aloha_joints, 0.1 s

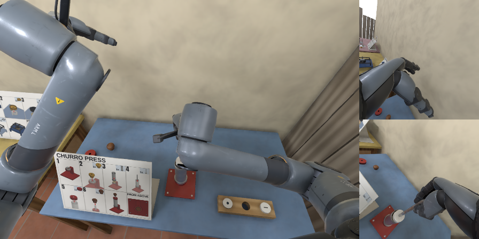R joints 28 40 -49 139 16 -103 68, 451 -72 1209, 0 -1 -100, 100 2 -1, 3, tips 17 35 123, 24 55 125, 6 53 124, -14 43 56. L joints 44 31 -23 129 0 -100 110, 599 131 1499, 74 -45 -50, -58 -80 -13, 96, tips 17 13 122, 29 -106 124, 6 -107 125, -18 -107 121. Torso joints 904. Base. Camera 129 -13 1658, 67 -11 -74, -17 -99 0
[0.766, 0.546, -0.408, 2.243, 0.009, -1.742, 1.928, 1.00, 0.017, 0.013, 0.122, 0.029, -0.106, 0.124, 0.006, -0.107, 0.125, -0.018, -0.107, 0.121, 0.490, 0.703, -0.858, 2.420, 0.273, -1.792, 1.181, 0.03, 0.017, 0.035, 0.123, 0.024, 0.055, 0.125, 0.006, 0.053, 0.124, -0.014, 0.043, 0.056, 0.904, 0.000, 0.000, 0.000]

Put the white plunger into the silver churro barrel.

[0.765, 0.546, -0.407, 2.244, 0.009, -1.742, 1.928, 1.00, 0.017, 0.013, 0.122, 0.029, -0.106, 0.124, 0.006, -0.107, 0.125, -0.018, -0.107, 0.121, 0.483, 0.706, -0.864, 2.415, 0.263, -1.780, 1.182, 0.00, 0.018, 0.044, 0.120, 0.024, 0.050, 0.123, 0.006, 0.050, 0.123, -0.013, 0.043, 0.057, 0.904, 0.000, 0.000, 0.000]
